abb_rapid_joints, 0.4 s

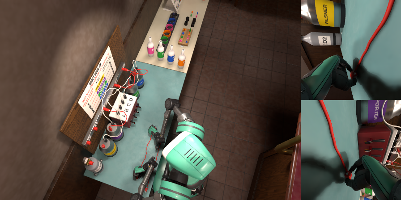R joints 69 48 -126 117 6 -99 85, 339 -291 17, 0 -71 -71, 100 -1 1, 8, tips 15 29 125, 15 61 126, 6 43 74, -10 40 67, -21 39 60. L joints 58 28 -111 108 8 -111 79, 342 163 19, 0 70 -71, -100 0 0, 9, tips 15 -30 124, 16 -63 126, 6 -43 75, -10 -40 66, -22 -39 59. Torso joints 295. Base. Camera 109 279 1857, 17 -41 -89, -95 -32 -4
T_ROB_R: MoveAbsJ [69.3,47.6,-125.7,117.0,5.6,-99.1,84.9], vmax, fine, tool0;
T_ROB_R: g_MoveTo 8.4;
T_ROB_R: Set_thumb [14.7,28.9,124.7];
T_ROB_R: Set_index [15.3,61.2,126.1];
T_ROB_R: Set_middle [6.5,43.3,74.5];
T_ROB_R: Set_ring [-10.1,39.7,66.5];
T_ROB_R: Set_little [-21.0,38.8,60.1];
T_ROB_L: MoveAbsJ [57.8,28.3,-110.9,107.8,8.1,-111.4,79.2], vmax, fine, tool0;
T_ROB_L: g_MoveTo 8.8;
T_ROB_L: Set_thumb [15.4,-29.6,124.3];
T_ROB_L: Set_index [15.5,-63.3,125.5];
T_ROB_L: Set_middle [6.0,-43.5,74.7];
T_ROB_L: Set_ring [-9.8,-40.1,66.3];
T_ROB_L: Set_little [-21.6,-39.0,59.0];
Set_torso [294.8];
Set_base [0.0,0.0,0.0];

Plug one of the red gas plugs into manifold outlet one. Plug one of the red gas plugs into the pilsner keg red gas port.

T_ROB_R: MoveAbsJ [74.5,49.0,-126.4,123.5,6.5,-100.8,80.2], vmax, fine, tool0;
T_ROB_R: g_MoveTo 0.0;
T_ROB_R: Set_thumb [19.7,65.5,107.6];
T_ROB_R: Set_index [22.4,25.5,105.9];
T_ROB_R: Set_middle [6.5,43.5,70.0];
T_ROB_R: Set_ring [-10.0,40.2,61.9];
T_ROB_R: Set_little [-20.2,38.9,55.5];
T_ROB_L: MoveAbsJ [59.2,30.7,-107.4,113.7,8.9,-113.3,81.1], vmax, fine, tool0;
T_ROB_L: g_MoveTo 0.0;
T_ROB_L: Set_thumb [17.4,-56.0,114.6];
T_ROB_L: Set_index [19.4,-37.4,114.9];
T_ROB_L: Set_middle [6.0,-43.5,71.8];
T_ROB_L: Set_ring [-9.8,-40.1,63.3];
T_ROB_L: Set_little [-20.6,-40.0,57.0];
